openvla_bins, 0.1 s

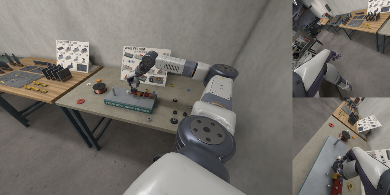R -80 -62 680, 0 77 63, -90 -28 34, 6, tips 15 33 124, 15 62 125, 7 45 63, -10 42 56, -22 42 51. L -591 22 -130, 0 77 64, 81 37 -45, 96, tips 15 12 123, 21 -106 124, 4 -106 125, -13 -107 122, -28 -104 102. Base. Head -54 40. Camera 508, 0 -77 -64

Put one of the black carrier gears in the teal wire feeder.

127 130 129 128 128 128 0 128 128 128 128 128 128 128 128 128 128 128 128 128 128 128 128 128 128 128 128 128 255 128 128 128 128 128 128 128 128 128 128 128 128 128 128 128 128 128 128 128 128
